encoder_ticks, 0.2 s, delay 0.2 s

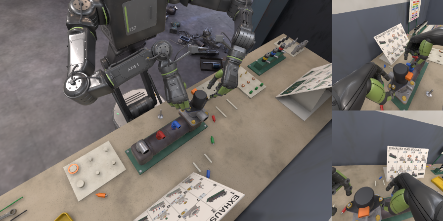R joints 75 30 -69 115 40 -96 110, 520 -54 246, 21 38 -90, 87 -49 -1, 17, tips 15 24 125, 15 69 126, 6 44 75, -10 40 66, -22 39 59. L joints 84 43 -79 95 93 -53 29, 526 69 244, -21 -38 -90, -87 50 0, 17, tips 15 -24 124, 16 -69 125, 7 -43 74, -10 -40 66, -21 -39 59. Torso joints 443. Base. Camera 769 -378 821, -40 35 -85, 58 81 6
2897,2393,1262,3355,2500,957,3304,17,15,24,125,15,69,126,6,44,75,-10,40,66,-22,39,59,3007,2537,1144,3132,3107,1441,2374,17,15,-24,124,16,-69,125,7,-43,74,-10,-40,66,-21,-39,59,443,0,0,2048

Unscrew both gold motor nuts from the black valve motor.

2872,2369,1239,3337,2456,966,3325,9,15,31,123,16,62,124,6,44,73,-10,40,64,-21,39,58,2984,2528,1130,3142,3066,1469,2405,9,15,-31,123,16,-62,124,7,-43,73,-10,-40,65,-21,-39,58,443,0,0,2048
